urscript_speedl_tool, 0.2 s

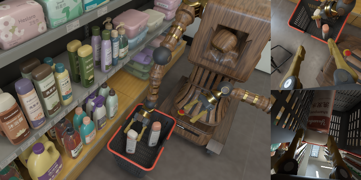R 68 990 671, -47 58 -67, 82 0 -58, 72. L 352 799 688, -61 79 -11, -18 1 98, 71. Camera 1182, 6 69 72, 100 -9 0

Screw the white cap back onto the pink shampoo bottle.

speedl(in_tool([0.001, -0.002, -0.001, -0.01, 0.27, 0.02]), a=5) # right
rq_move(72) # right
speedl(in_tool([0.000, 0.000, 0.000, 0.00, 0.00, 0.00]), a=5) # left
rq_move(74) # left
